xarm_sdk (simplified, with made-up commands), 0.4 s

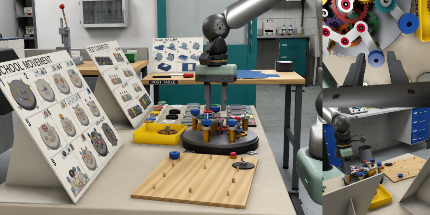R 404 112 91, 0 0 -100, 96 -27 0, 34. Base. Camera 410 1383 337, 12 -97 -19, -99 -12 -2
arm.set_servo_cartesian([403.6, 112.1, 91.1, -179.9, -0.2, 74.1])
arm.set_gripper_position(259)
base.move(0.0, 0.0, 0.0)

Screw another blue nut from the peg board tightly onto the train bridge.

arm.set_servo_cartesian([403.8, 112.1, 90.9, -179.9, -0.2, 129.4])
